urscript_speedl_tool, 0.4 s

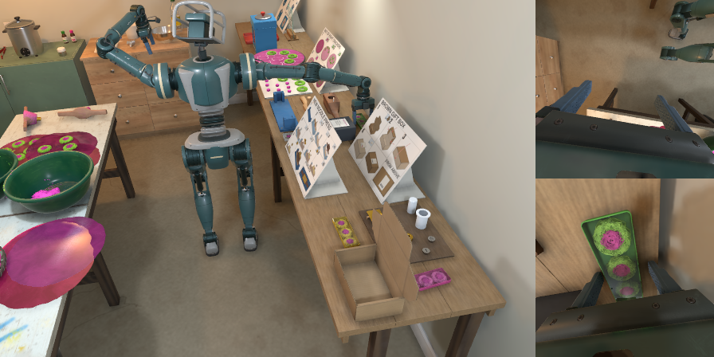R 445 1141 1993, 2 98 -18, 98 1 19, 79. L -701 800 2344, 11 99 13, 7 12 -99, 110. Base. Camera 1156, -3 60 80, 100 6 0

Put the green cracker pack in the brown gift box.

speedl(in_tool([0.000, 0.000, 0.001, 0.00, 0.00, 0.00]), a=5) # right
rq_move(134) # right
speedl(in_tool([0.000, 0.000, 0.000, 0.00, 0.00, 0.00]), a=5) # left
rq_move(0) # left
set_base([0.000, 0.000, 0.000])
